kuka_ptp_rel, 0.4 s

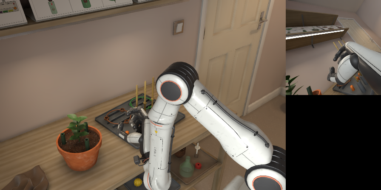R joints -18 49 130 99 -143 116, 646 38 184, 99 12 1, 9 -81 58, 15, tips 25 41 155, 24 93 157, 9 62 105, -14 57 94, -31 56 85. Torso joints 526. Camera -91 653 887, 61 -60 -52, -70 -71 1

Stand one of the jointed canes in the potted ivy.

PTP_REL {A1 -4.95, A2 -0.47, A3 -4.06, A4 14.03, A5 5.73, A6 4.52}
GRIP(14.6)
